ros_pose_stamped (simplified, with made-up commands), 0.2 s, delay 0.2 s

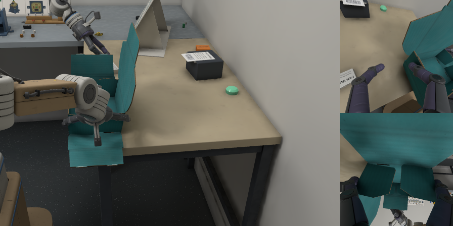R 465 -91 44, 1 73 -68, -100 0 -2, 126, tips 0 -89 137, 0 89 138. L 507 209 117, 61 -42 -67, -28 -91 32, 55, tips 0 36 146, 0 -36 147. Base. Camera 479 -1021 636, 18 84 -52, 98 -18 5
right_pose: {position: {x: 0.4651, y: -0.0914, z: 0.0435}, orientation: {x: -0.650, y: 0.647, z: 0.275, w: 0.287}}
right_gripper: {position: 0.1261}
right_thumb: {thumb_x: 0.0000, thumb_y: -0.0892, thumb_z: 0.1369}
right_index: {index_x: 0.0000, index_y: 0.0885, index_z: 0.1377}
left_pose: {position: {x: 0.5073, y: 0.2085, z: 0.1171}, orientation: {x: 0.911, y: -0.073, z: 0.351, w: 0.204}}
left_gripper: {position: 0.0554}
left_thumb: {thumb_x: 0.0000, thumb_y: 0.0365, thumb_z: 0.1459}
left_index: {index_x: 0.0000, index_y: -0.0355, index_z: 0.1469}
base: {forward: 0.0000, left: 0.0000, turn_left: 0.000}

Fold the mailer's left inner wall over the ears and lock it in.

right_pose: {position: {x: 0.4651, y: -0.0912, z: 0.0437}, orientation: {x: -0.651, y: 0.646, z: 0.275, w: 0.287}}
right_thumb: {thumb_x: 0.0000, thumb_y: -0.0873, thumb_z: 0.1376}
right_index: {index_x: 0.0000, index_y: 0.0860, index_z: 0.1396}
left_pose: {position: {x: 0.5104, y: 0.1477, z: 0.1234}, orientation: {x: 0.924, y: -0.044, z: 0.359, w: 0.127}}
left_gripper: {position: 0.0555}
left_thumb: {thumb_x: 0.0000, thumb_y: 0.0368, thumb_z: 0.1460}
left_index: {index_x: 0.0000, index_y: -0.0358, index_z: 0.1470}
base: {forward: 0.0001, left: -0.0001, turn_left: 0.000}
